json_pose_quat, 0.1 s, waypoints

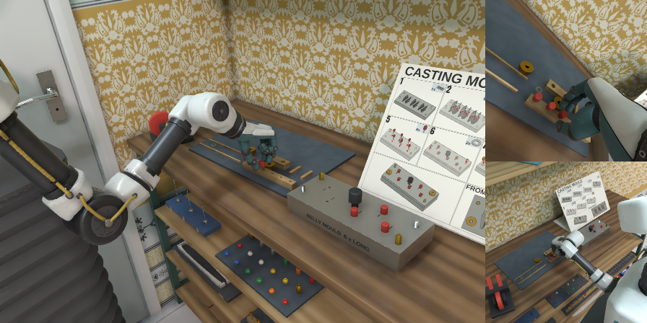R 541 -294 48, 11 -10 -99, 99 -12 12, 22, tips 15 28 125, 23 65 125, 6 65 125, -10 40 66, -21 39 60. Base. Camera -99 -854 522, 63 61 -48, 65 -75 -10
{"arm": {"position": [0.541, -0.294, 0.048], "rotation": [0.077, 0.747, 0.660, 0.008], "gripper": 0.022, "thumb": [0.015, 0.028, 0.125], "index": [0.023, 0.065, 0.125], "middle": [0.006, 0.065, 0.125], "ring": [-0.010, 0.040, 0.066], "little": [-0.021, 0.039, 0.060]}, "base": [0.000, 0.000, 0.000]}

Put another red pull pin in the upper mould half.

{"arm": {"position": [0.541, -0.294, 0.049], "gripper": 0.015, "thumb": [0.015, 0.034, 0.125], "index": [0.023, 0.060, 0.125], "middle": [0.006, 0.061, 0.125], "little": [-0.021, 0.039, 0.059]}, "base": [0.001, 0.000, 0.000]}
